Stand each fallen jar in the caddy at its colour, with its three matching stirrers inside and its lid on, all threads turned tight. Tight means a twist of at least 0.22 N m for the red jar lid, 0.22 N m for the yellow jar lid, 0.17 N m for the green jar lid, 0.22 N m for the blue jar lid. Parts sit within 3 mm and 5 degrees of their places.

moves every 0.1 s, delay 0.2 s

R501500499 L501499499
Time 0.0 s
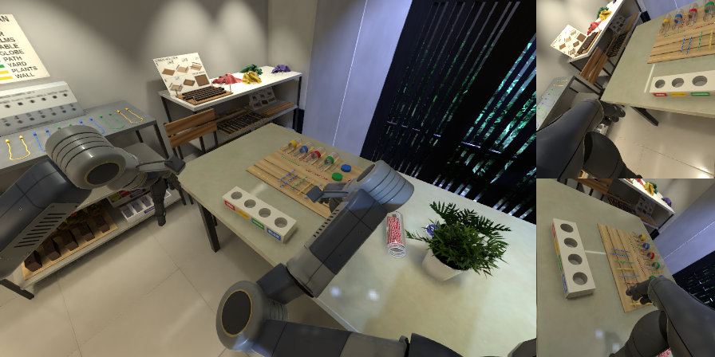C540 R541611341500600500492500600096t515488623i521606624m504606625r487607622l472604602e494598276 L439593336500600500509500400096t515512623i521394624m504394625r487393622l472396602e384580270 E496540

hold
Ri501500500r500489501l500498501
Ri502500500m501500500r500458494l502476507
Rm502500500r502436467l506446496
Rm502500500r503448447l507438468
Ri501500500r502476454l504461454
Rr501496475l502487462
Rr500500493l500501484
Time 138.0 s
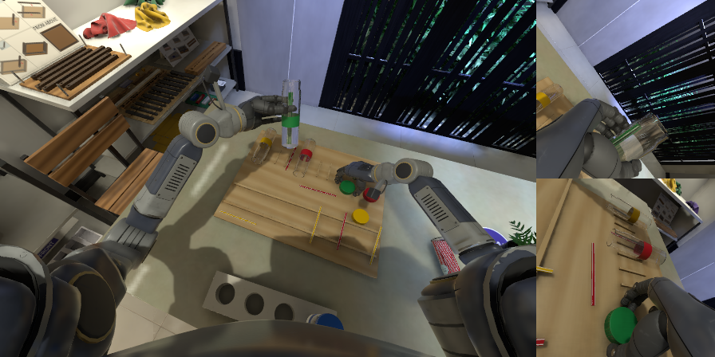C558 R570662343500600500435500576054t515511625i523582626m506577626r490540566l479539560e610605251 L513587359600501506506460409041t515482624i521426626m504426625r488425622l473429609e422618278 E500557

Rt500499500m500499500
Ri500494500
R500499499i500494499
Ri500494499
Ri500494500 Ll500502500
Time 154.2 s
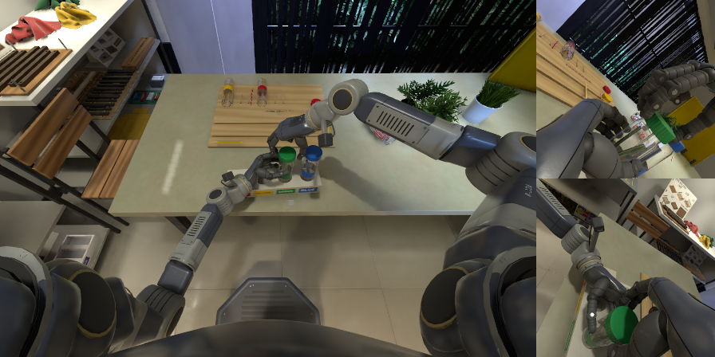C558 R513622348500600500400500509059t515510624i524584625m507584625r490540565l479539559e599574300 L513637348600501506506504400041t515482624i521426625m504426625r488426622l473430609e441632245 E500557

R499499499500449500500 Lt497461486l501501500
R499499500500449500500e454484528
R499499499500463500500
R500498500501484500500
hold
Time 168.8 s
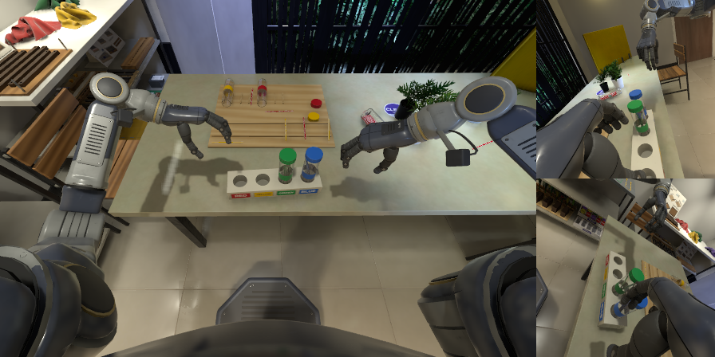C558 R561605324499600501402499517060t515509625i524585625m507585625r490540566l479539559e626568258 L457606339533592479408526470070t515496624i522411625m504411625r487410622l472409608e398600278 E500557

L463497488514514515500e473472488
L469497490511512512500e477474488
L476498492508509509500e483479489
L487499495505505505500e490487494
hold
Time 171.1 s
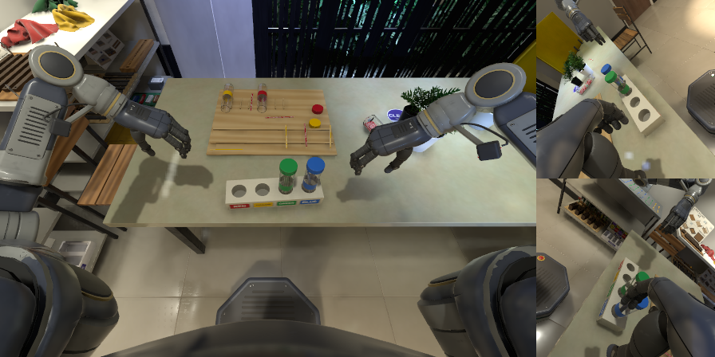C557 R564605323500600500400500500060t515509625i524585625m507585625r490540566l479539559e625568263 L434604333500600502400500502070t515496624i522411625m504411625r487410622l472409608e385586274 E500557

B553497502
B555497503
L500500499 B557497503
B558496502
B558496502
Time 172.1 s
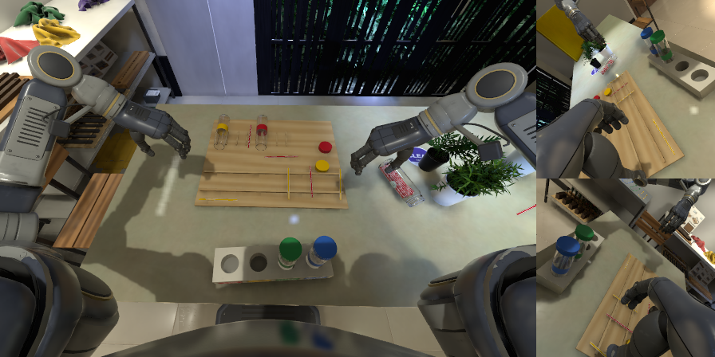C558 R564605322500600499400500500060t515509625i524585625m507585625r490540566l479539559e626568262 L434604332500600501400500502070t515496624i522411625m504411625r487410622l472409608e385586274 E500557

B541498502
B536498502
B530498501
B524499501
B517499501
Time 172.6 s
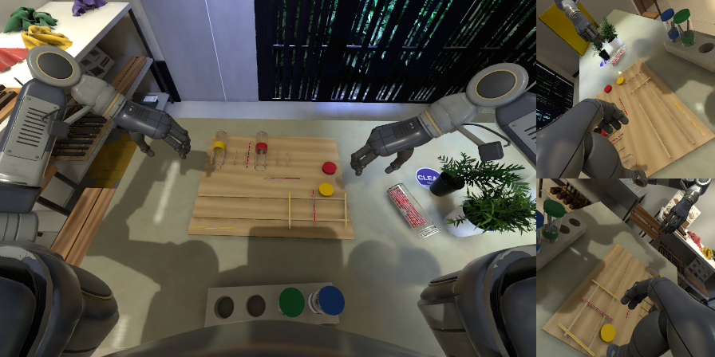C558 R564605322500600499400500500060t515509625i524585625m507585625r490540566l479539559e626568260 L434604332500600501400500502070t515496624i522411625m504411625r487410622l472409608e385586272 E500557

B510499500
hold
hold
hold
hold
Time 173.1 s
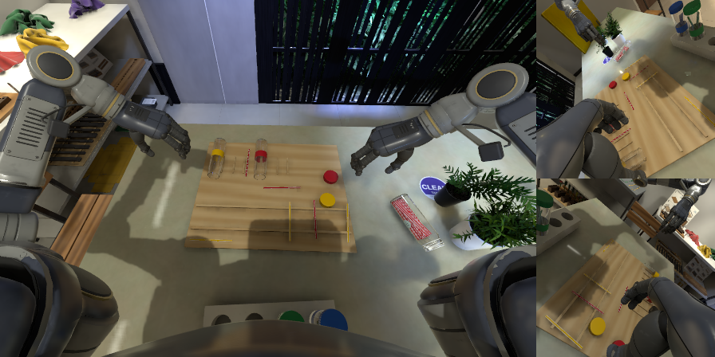C558 R564605322500600499400500500060t515509625i524585625m507585625r490540566l479539559e626568259 L434604332500600501400500502070t515496624i522411625m504411625r487410622l472409608e385586270 E500557

hold
R500500500t500505500i500494500m500494500 L508514517
Rt500511500i500488500m500488500 L516527533
Rt500511500i500488500m500488500 L520534542499500500500
Rt500511500i500488500m500488500 L521537546e524499534
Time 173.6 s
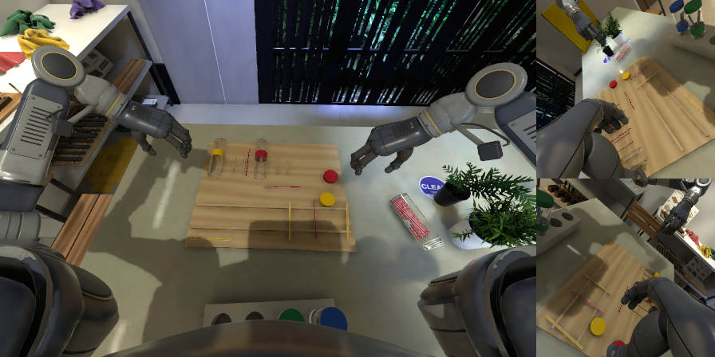C558 R564604323500600500400500500055t515511625i524582625m507582625r490540566l479539559e626568260 L436608338500600501400500502070t515496624i522411625m504411625r487410622l472409608e389587277 E500557

Rt500510500i500495500m500495500 L521539546500499500500
Rt500508500i500495500m500494500 L520540543
Rt500504500i500496500m500495500 L516544533
Rt500503499i500497500m499497499 L510547521
Rt501514496i499492498m499493497r500501498l500500498 L504543510e516508508
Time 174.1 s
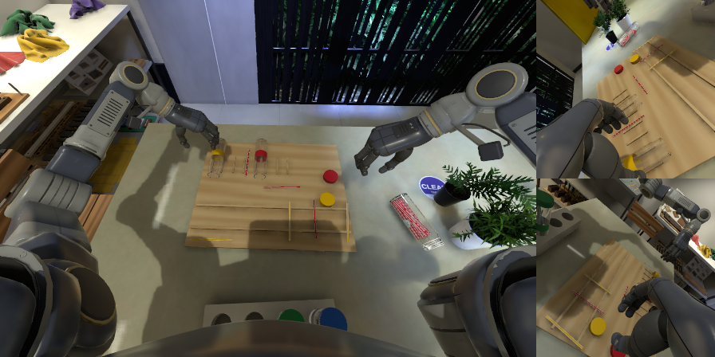C558 R564605322500600500400500500026t515527625i524568625m507568626r490540566l479539559e626568259 L447629362500600499400500502070t515496624i522411625m504411625r487410622l472409608e404588294 E500557

Rt500505499i500497499m500497499r500500499l500499500 L501535502
Rt501510497i499495498m500494498r500500497l500500498 L499519499
Rt499493502i501503501m500503502r500500501l500500501 L499506498500500500500
L500499499
Rt499492502m500504502
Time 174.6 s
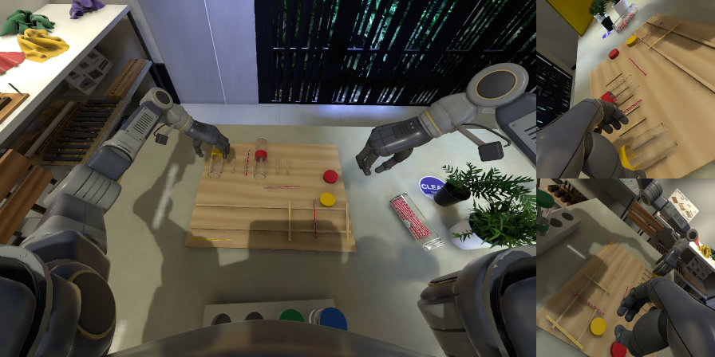C558 R564605322500600500400500500009t516537622i523561624m506561623r490540564l479539558e626568259 L448647366500600500400500502070t515496624i522411625m504411625r487410622l472409608e409592295 E500557

hold
hold
L499509500500499500500t500495500i499505500m500505500r500505500l500505501
L499519501
L499522501t500495500i500505500m500505500r500505500l500505500
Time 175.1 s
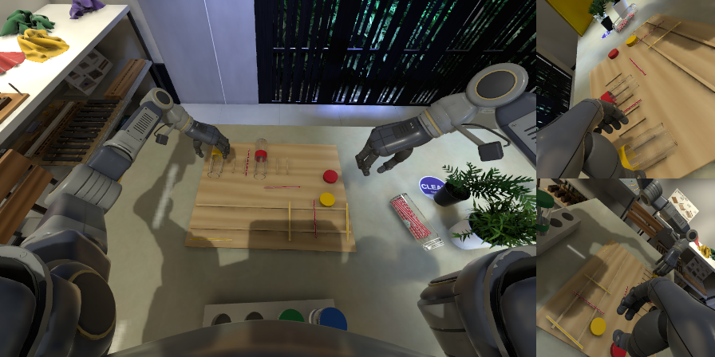C558 R564605322500600500400500500021t515529624i524564625m506565625r490540566l479539559e625568259 L448647366500600500400500502070t515496624i522411625m504411625r487410622l472409608e409592295 E500557

L499520500t500495500i500505500m500505500r500505500l500504500
L500514498t500496500i500505500m500505500r500505500l500504500
L500508498t500496500i500505500m500505500r500505500l500505500
L499503499t500496500i500505500m500505500r500505500l500504500
Lt500496500i500505500m500505500r500505500l500504500
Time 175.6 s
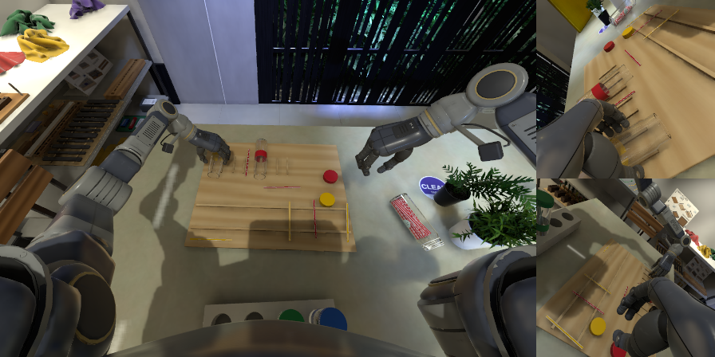C558 R564605322500600500400500500021t515529624i524565625m506565625r490540566l479539559e625568259 L448658367500600500400500501054t515488624i521419625m504419625r487419622l473417609e413595296 E500557

Lt500496500i500505500m500505500r500505500l500504500
Lt500496500i500505500m500501500r500505500l500504500
Lt499500500i500499500r500499500l500504500
Lt501486498i500506499m500504499r500502500l500504500
Lt502472493i500514497m500508498r500504499
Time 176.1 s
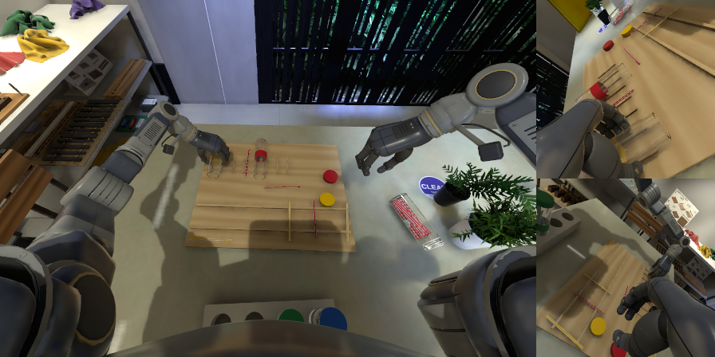C558 R564605322500600500400500500021t515529624i524565625m506565625r490540566l479539559e625568259 L448658367500600500400500501045t515485624i521425625m504424626r487424622l473423609e413595296 E500557

Lt504462488i499521495m500512497r500506499
hold
Rt500495501i499506502m500497498 Lt503464488i499523494m501514496r501506499l500503500
Rt500483503i498520503m499485486
Rt500470501i495531501m499479468 Lt502464488
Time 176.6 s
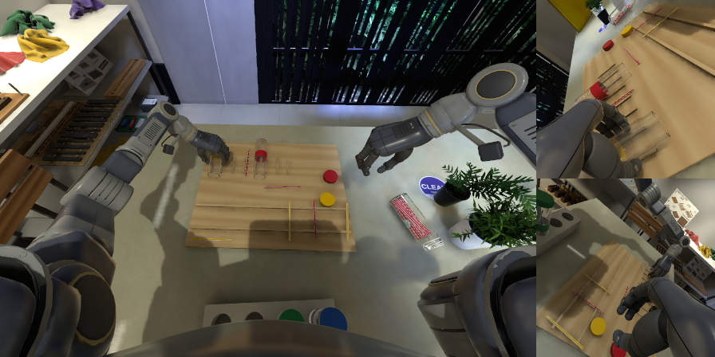C558 R564605322500600500400500500021t515529624i524565625m506565625r490540566l479539559e625568259 L448658367500600500400500501041t516481624i520425625m503424625r487424622l473427609e413595296 E500557

Rt501467498i496532497m500485459
Rt500474496i494523495m501494464
Rt500485497i495512497m501500481
Rm501499492
Rm500500498
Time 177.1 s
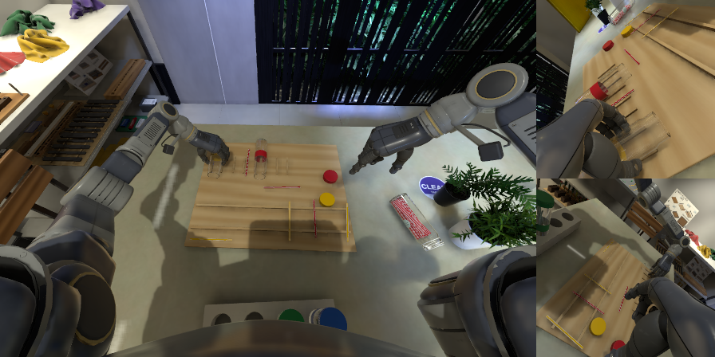C558 R564605322500600500400500500067t515492624i518603624m506544579r490540566l479539559e625568259 L448658367500600500400500501041t516481624i520426625m504425625r488425621l473429609e413595296 E500557

Rt500509501i499496501 L499496499
Rt501512501i500489501m500500499 L499475499
Rt500513501i500488501 L499453498499498499500e485486500
Rt500511497i500490500 L495448496493492496500e485483501
Rt500511491i500490490 L489456493486485492500e490487501
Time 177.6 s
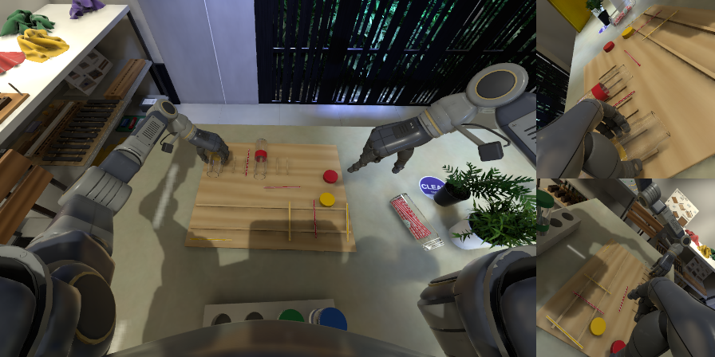C558 R564605322500600499400500500058t515497624i515597626m506544575r490540566l479539559e625568259 L448651367500600500400500501041t516481624i520426625m504426625r488425621l473429609e409592295 E500557

Rt501513483i500489485 L486468493482481489500e494493499
R496501499500501500500t501510485i501489483 L485479492480480488500e495497498
R479506495500509500500t501511490i502491490 L485483491480480488500e494500495
R460512489500517500500t501511496i502490496 L484483491480480488500e493502491
R448516486501521500500t501511499i501490499 L484484490480479488500t501463487m500512497r500505499l500502500e491505490
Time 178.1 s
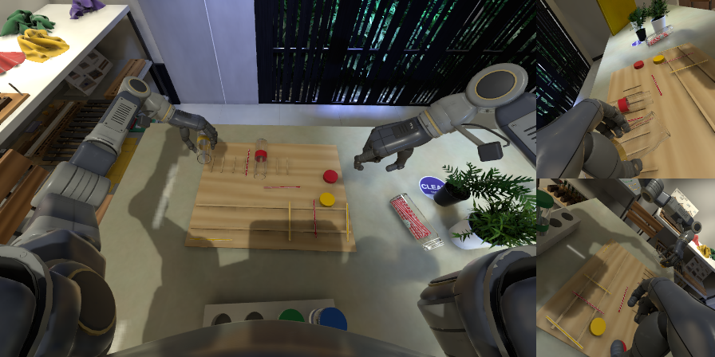C558 R563605322500600499400500503031t516515608i516578610m506543574r490540566l479539559e625568259 L443632362522594474406513468041t516481624i520426625m504426625r488425621l473429609e404589293 E500557

R443517485501523500500t501509500i501489500 L484485490480479488500e490507487
R444517486501523500500i500495500 L485486490481481489500
R447516487501522500500t500504500i500496500e492496532 L487487491483482490500
R449515487500521501500t499498500i500499500e484508542 L487492491483482490500
R450515487501521501500t499500498i501492497m500500499r500500499l500500499e474518551 L487498490483483490500
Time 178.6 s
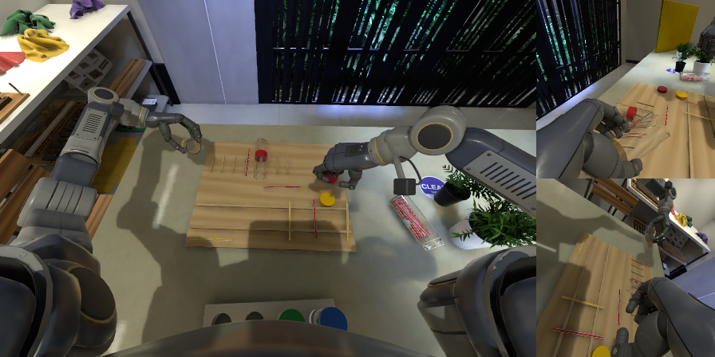C558 R535614315501600499409501542010t518529607i517565608m506543574r490540566l479539559e624566267 L436623357555573458430513430041t516481624i520426625m503426625r487426621l473430609e398593285 E500557

R450515487501521500500t500501500i500499500m500500501r500499500l500500501 L488503490483483489500
R447515487501522501500t501505498i501494498m500500499r500500499l500500499 L487507489482481489500t500463487
R444516486501524501500t501502501i500503502m500500501r500500501l500500501 L486510488482481489500
R444517486501524500500 L486511488482481489500
R444517486501524500500t500499501i499503501e406530539 L486511488481480489500
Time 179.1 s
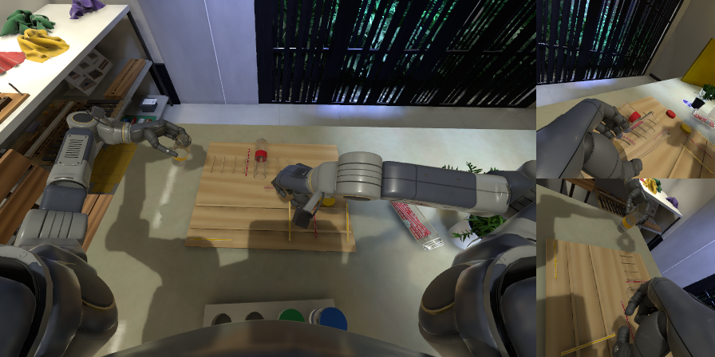C558 R506623308500600499433501574005t517531605i518560607m506543574r490540565l478539559e598582298 L430623352581545463460497408041t516481624i520426625m503426625r487425621l473430609e396603271 E500557

R443518486501524500500e404525524 L487511487480480489500
R442518485501524500500e405522508 L488511486481480488500e504517467
R442518484500525500500e410518495 L488510486482481489500
R445520484500524500500e420513485 L490508487483483490500
R454527486501519500500e439511480 L493507490486486492500
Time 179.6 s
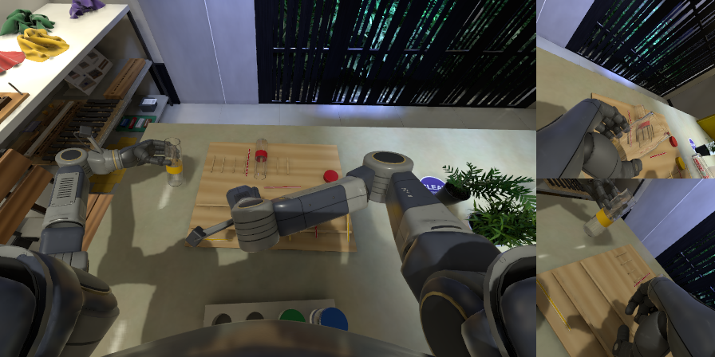C558 R475633300500600500473500596007t518531606i518563608m506543574r490540566l478539560e547596307 L423629346598515488493468406041t516481624i520426625m503426625r487425621l473430609e399613253 E500557

R466532490501514501500e458509480 L495505493490490494500t499463487
R481533495500508501500 L498502496494495497500
R493529498500503501500
R500517499
R501505499
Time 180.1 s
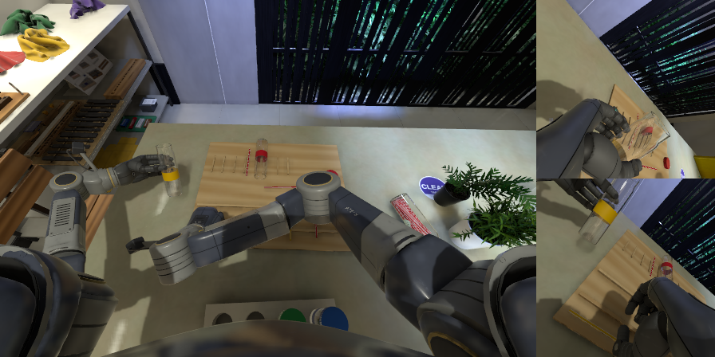C557 R456649295501600500502500600007t518531606i518563608m506543574r490540566l478539560e528602298 L420631344600502506506450414041t515482624i520426625m503426625r487425621l473430609e403617246 E500557

hold
hold
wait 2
R502499499 L502499499
R502498499
hold
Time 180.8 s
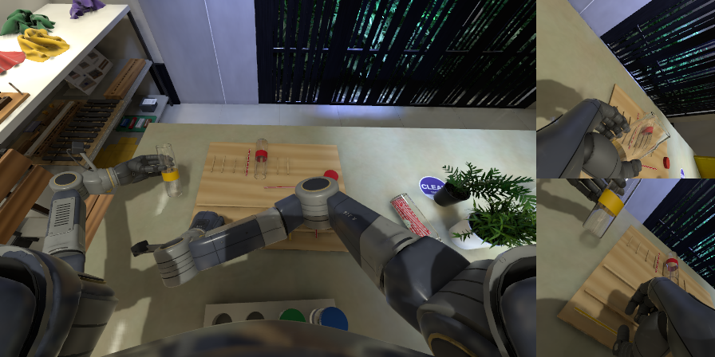C558 R456652295500600500501500600007t518531606i518563608m506543574r490540566l478539560e528602298 L420631344600502505506450414041t515482624i520426625m503426625r487425621l473430609e403617246 E500557

hold
R501503499
R502518497502500500500
R502532495504500500500e499509492
R502533495e498508492
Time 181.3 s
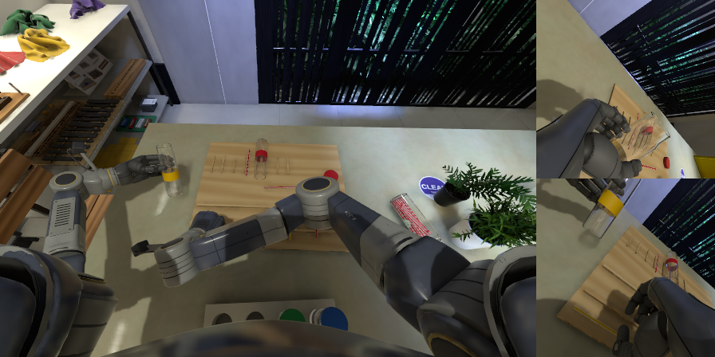C558 R456652295500600500501500600007t518531606i518563608m506543574r490540566l478539560e528602298 L420631344600502505506450414041t515482624i520426625m503426625r487425621l473430609e403617246 E500557

R502525497502500500500
R502513498
hold
hold
hold
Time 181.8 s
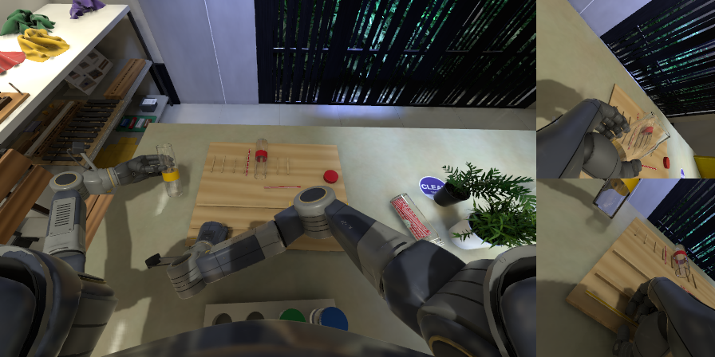C558 R457667294500600504501496600007t518531606i518563608m506543574r490540566l478539560e528607294 L420631344600503505506450414041t515482624i520426625m503426625r487425621l473430609e403617246 E500557

hold
R500500500
hold
R501500499
R501501499
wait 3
Rt500505500i501495500
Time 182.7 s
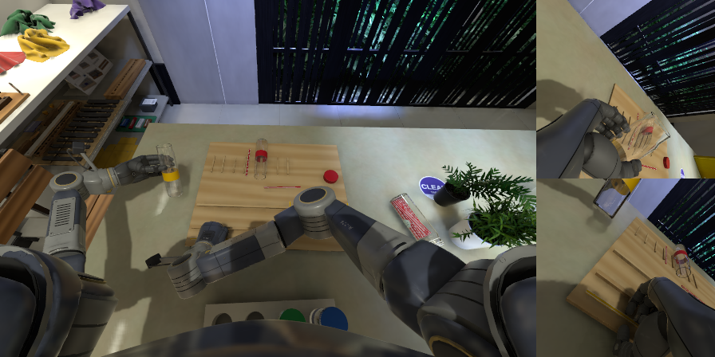C558 R457667294500600504501496600007t517531606i518563608m506543574r490540566l478539560e528607294 L420631344600503505506450414041t515482624i520426625m503426625r487425621l473430609e403617246 E500557

hold
hold
R501501499i500495500
R501501499i500495500
Rt500498500
Rt500496500i500495500
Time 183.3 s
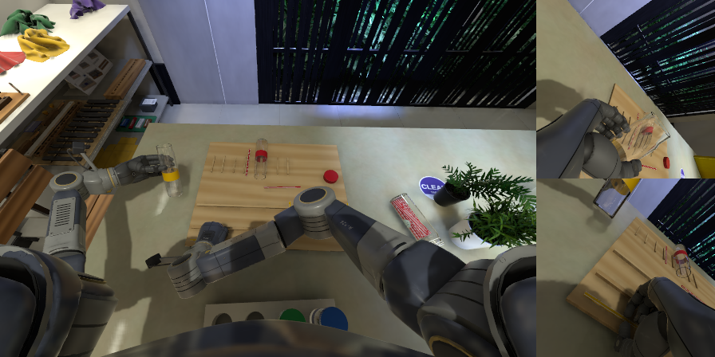C558 R457667294500600504501496600000t517536606i518557608m506543574r490540566l478539560e528607294 L420631344600502505506450414041t515482624i520426625m503426625r487425621l473430609e403617246 E500557

Rt500498500i500499500
Rt500502500i500498499m500500499r500500499l501500499
Rt501505499i501498498m500500497r500500497l501500497
R501502498
Ri500498499m500500497r500500497
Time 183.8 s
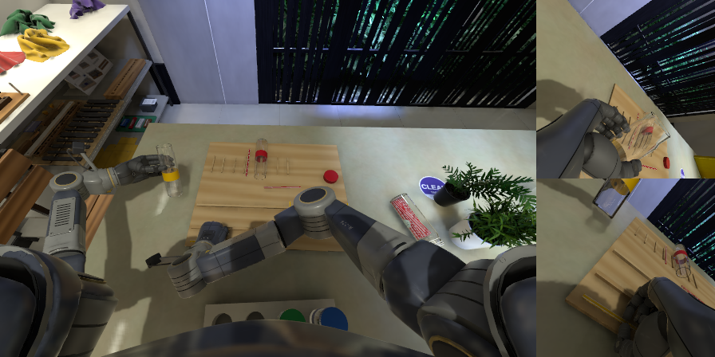C558 R457667294500600504501496600000t517535605i519553607m506543573r490540565l479539559e528607294 L420631344600503505506450414041t515482624i520426625m503426625r487425621l473430609e403617246 E500557

Rm500500497r500500497l501500497
Rm500500497r500500497 L501499500
Rm500500497r500500497
Rm500500497r500500497l500501498
hold
Rt500503499m500500497r500501498 Li501521495l499502500
